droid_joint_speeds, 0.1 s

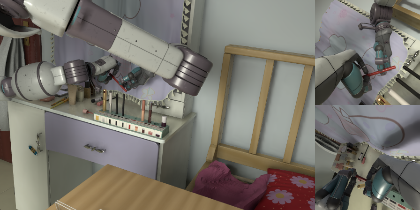R joints 79 42 -69 87 108 -65 39, 669 -53 153, -67 60 -43, 71 36 -60, 0, tips 24 45 133, 27 68 135, 9 56 79. L joints 44 22 -58 118 -48 -75 49, 678 -3 184, 73 28 -62, -68 21 -71, 0, tips 24 -43 133, 27 -72 136, 9 -56 78. Torso joints 489. Base. Camera -440 -879 551, 82 46 -33, 51 -86 8

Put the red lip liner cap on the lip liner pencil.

[0.00, 0.00, 0.00, 0.00, 0.00, 0.00, 0.00, 1.00, 0.000, 0.000, 0.000, 0.000, 0.000, 0.000, 0.000, 0.000, 0.000, 0.00, 0.00, 0.00, 0.00, 0.00, 0.00, 0.00, 0.91, 0.000, 0.044, 0.000, -0.001, -0.049, -0.008, 0.000, 0.010, 0.050, 0.000, 0.000, 0.000, 0.00]
